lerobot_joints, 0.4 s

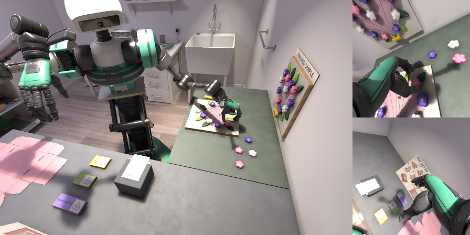R joints 109 40 -72 107 -106 98 -117, 486 -97 391, 0 0 -100, 100 0 0, 96, tips 15 -12 123, 21 106 124, 4 106 125, -13 107 122, -28 104 102. L joints 0 35 25 109 2 -102 63, 368 564 74, 0 -2 -100, -11 -99 2, 43, tips 15 -19 125, 24 -77 126, 6 -77 125, -10 -40 66, -21 -39 60. Torso joints 282. Base. Camera 961 198 667, -75 10 -65, 19 98 -7
{"right_j1.pos": 109.2, "right_j2.pos": 40.3, "right_j3.pos": -71.6, "right_j4.pos": 106.9, "right_j5.pos": -105.5, "right_j6.pos": 97.9, "right_j7.pos": -117.2, "right_grip.pos": 100, "right_thumb_x.pos": 14.9, "right_thumb_y.pos": -12.0, "right_thumb_z.pos": 123.1, "right_index_x.pos": 21.1, "right_index_y.pos": 105.6, "right_index_z.pos": 124.2, "right_middle_x.pos": 3.9, "right_middle_y.pos": 106.3, "right_middle_z.pos": 125.3, "right_ring_x.pos": -12.5, "right_ring_y.pos": 106.7, "right_ring_z.pos": 121.6, "right_little_x.pos": -28.1, "right_little_y.pos": 104.4, "right_little_z.pos": 102.2, "left_j1.pos": 0.3, "left_j2.pos": 34.9, "left_j3.pos": 25.4, "left_j4.pos": 109.3, "left_j5.pos": 2.1, "left_j6.pos": -102.1, "left_j7.pos": 63.0, "left_grip.pos": 44, "left_thumb_x.pos": 14.8, "left_thumb_y.pos": -18.9, "left_thumb_z.pos": 124.7, "left_index_x.pos": 24.0, "left_index_y.pos": -76.6, "left_index_z.pos": 125.5, "left_middle_x.pos": 6.2, "left_middle_y.pos": -76.5, "left_middle_z.pos": 125.0, "left_ring_x.pos": -9.5, "left_ring_y.pos": -39.8, "left_ring_z.pos": 65.8, "left_little_x.pos": -21.3, "left_little_y.pos": -39.2, "left_little_z.pos": 59.7, "t1.pos": 282.3, "forward.pos": 0.0, "left.pos": 0.0, "turn_left.pos": 0.0}

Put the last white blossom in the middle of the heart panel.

{"right_j1.pos": 109.2, "right_j2.pos": 40.4, "right_j3.pos": -71.6, "right_j4.pos": 107.1, "right_j5.pos": -105.5, "right_j6.pos": 97.9, "right_j7.pos": -117.1, "right_grip.pos": 100, "right_thumb_x.pos": 14.9, "right_thumb_y.pos": -12.0, "right_thumb_z.pos": 123.1, "right_index_x.pos": 21.1, "right_index_y.pos": 105.6, "right_index_z.pos": 124.3, "right_middle_x.pos": 3.9, "right_middle_y.pos": 106.3, "right_middle_z.pos": 125.3, "right_ring_x.pos": -12.6, "right_ring_y.pos": 106.7, "right_ring_z.pos": 121.6, "right_little_x.pos": -28.2, "right_little_y.pos": 104.3, "right_little_z.pos": 102.2, "left_j1.pos": 11.5, "left_j2.pos": 39.9, "left_j3.pos": 18.3, "left_j4.pos": 96.4, "left_j5.pos": 7.9, "left_j6.pos": -91.6, "left_j7.pos": 52.5, "left_grip.pos": 45, "left_thumb_x.pos": 14.9, "left_thumb_y.pos": -17.9, "left_thumb_z.pos": 124.8, "left_index_x.pos": 23.4, "left_index_y.pos": -75.6, "left_index_z.pos": 125.6, "left_middle_x.pos": 6.2, "left_middle_y.pos": -75.6, "left_middle_z.pos": 125.5, "left_ring_x.pos": -9.6, "left_ring_y.pos": -39.7, "left_ring_z.pos": 65.7, "left_little_x.pos": -21.0, "left_little_y.pos": -39.6, "left_little_z.pos": 59.4, "t1.pos": 282.3, "forward.pos": -0.1, "left.pos": -0.1, "turn_left.pos": 0.0}
